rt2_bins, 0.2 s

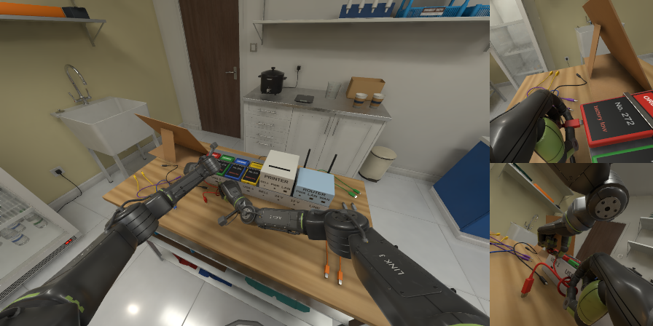R 599 153 55, 51 51 -69, 62 34 71, 0, tips 19 40 105, 20 49 106, 7 45 62, -10 43 56, -22 42 51. L 686 280 75, 46 4 -89, -12 -99 -11, 0, tips 15 -36 104, 18 -57 108, 6 -45 62, -10 -43 56, -22 -41 51. Base. Head 4 39. Camera 108 8 628, 77 5 -63, 7 -100 0

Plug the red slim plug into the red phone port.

0 128 128 128 128 128 128 255 128 128 128 128 128 128 128 128 128 128 128 128 128 128 128 129 128 129 128 128 128 255 128 128 128 128 128 128 128 128 128 128 128 128 128 128 128 128 128 128 128 128
